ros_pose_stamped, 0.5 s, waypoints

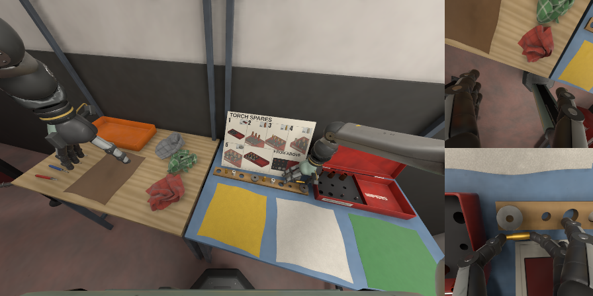R 542 -391 29, 0 4 -100, 17 98 4, 39, tips 0 -31 145, 23 78 145, 0 26 147, -23 78 145. L 421 364 335, 0 1 -100, 1 -100 -1, 126, tips 0 76 145, 23 -74 147, 0 -74 147, -23 -74 147. Base. Head 0 45. Camera 136 0 669, 70 0 -71, 0 -100 0
right_pose: {position: {x: 0.5425, y: -0.3910, z: 0.0288}, orientation: {x: -0.086, y: -0.996, z: -0.019, w: 0.001}}
right_gripper: {position: 0.0390}
right_thumb: {thumb_x: 0.0000, thumb_y: -0.0308, thumb_z: 0.1449}
right_index: {index_x: 0.0230, index_y: 0.0776, index_z: 0.1449}
right_middle: {middle_x: 0.0000, middle_y: 0.0259, middle_z: 0.1467}
right_ring: {ring_x: -0.0230, ring_y: 0.0784, ring_z: 0.1447}
left_pose: {position: {x: 0.4207, y: 0.3636, z: 0.3345}, orientation: {x: -1.000, y: -0.003, z: -0.001, w: 0.003}}
left_gripper: {position: 0.1261}
left_thumb: {thumb_x: 0.0000, thumb_y: 0.0757, thumb_z: 0.1449}
left_index: {index_x: 0.0230, index_y: -0.0741, index_z: 0.1465}
left_middle: {middle_x: 0.0000, middle_y: -0.0741, middle_z: 0.1465}
left_ring: {ring_x: -0.0230, ring_y: -0.0741, ring_z: 0.1465}
base: {forward: 0.0000, left: 0.0000, turn_left: 0.000}
head: {pan: 0.000, tilt: 0.785}

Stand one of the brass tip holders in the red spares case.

right_pose: {position: {x: 0.5426, y: -0.3906, z: 0.0440}, orientation: {x: -0.086, y: -0.996, z: -0.019, w: 0.001}}
right_gripper: {position: 0.0245}
right_thumb: {thumb_x: 0.0000, thumb_y: -0.0216, thumb_z: 0.1431}
right_index: {index_x: 0.0230, index_y: 0.0772, index_z: 0.1451}
right_middle: {middle_x: 0.0000, middle_y: 0.0128, middle_z: 0.1434}
right_ring: {ring_x: -0.0230, ring_y: 0.0783, ring_z: 0.1453}
left_pose: {position: {x: 0.4208, y: 0.3636, z: 0.3344}, orientation: {x: -1.000, y: -0.003, z: -0.001, w: 0.004}}
base: {forward: 0.0001, left: 0.0001, turn_left: 0.000}
